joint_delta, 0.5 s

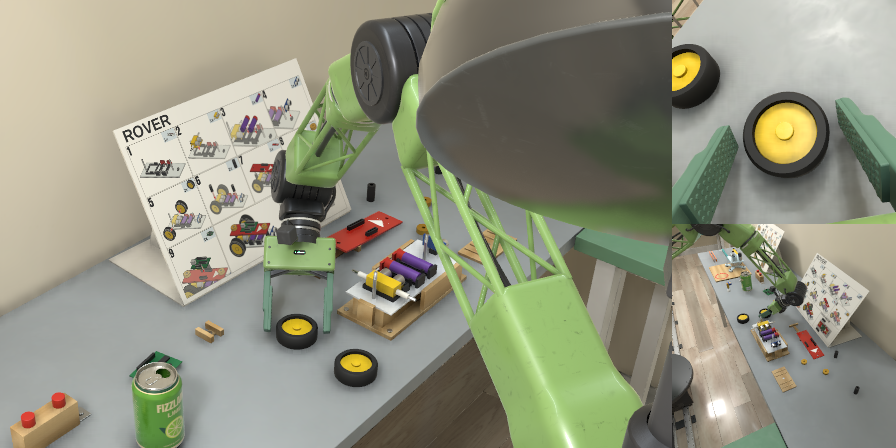R joints -4 55 86 17 85 15, 804 129 822, -70 25 -67, 33 94 0, 81. Torso joints 570. Base. Camera -384 533 1794, 79 -31 -53, -34 -94 4

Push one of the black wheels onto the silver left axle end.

R499502507501491498500 B500500500
